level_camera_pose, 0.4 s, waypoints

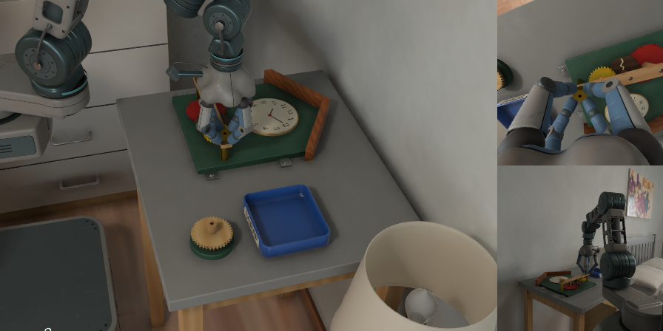R -13 866 1047, 0 100 0, 71 0 71, 21, tips 0 -20 157, 20 0 157, 0 20 156, -20 0 157. Base. Camera 937, 3 67 74, 100 -4 0
R497717512500600500571500571021t500500500i500500500m500500500r500500500 B500500500

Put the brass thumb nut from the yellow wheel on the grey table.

R497717512500600500483500599006t500511495i481501490m500484491r517501491
